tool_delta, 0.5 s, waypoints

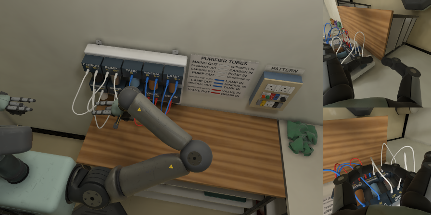R -182 929 578, -35 92 20, -91 -38 15, 18, tips 0 -19 129, 23 102 129, 0 17 130, -23 103 129. L -643 1008 651, 71 71 3, -70 70 11, 18, tips 0 18 129, 23 -101 131, 0 -17 131, -23 -102 130. Base. Camera 1329, 1 83 56, 100 -2 0

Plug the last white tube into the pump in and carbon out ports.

done
